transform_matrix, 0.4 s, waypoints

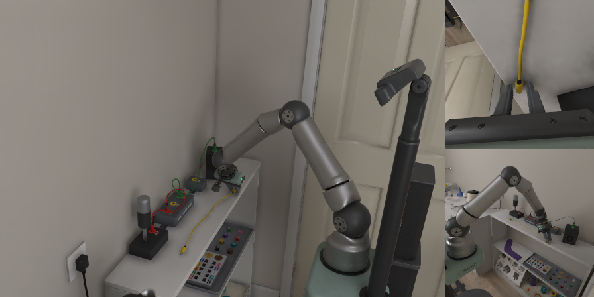R 528 -310 18, -8 -54 -84, 99 -15 1, 23. Camera 10 1392 1069, 29 -85 -44, -94 -33 3
matrix: 0.127 0.989 -0.076 0.528 0.829 -0.148 -0.539 -0.310 -0.544 0.005 -0.839 0.018; gripper: 0.023

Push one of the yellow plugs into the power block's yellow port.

matrix: 0.128 0.989 -0.076 0.528 0.829 -0.149 -0.539 -0.310 -0.544 0.006 -0.839 0.017
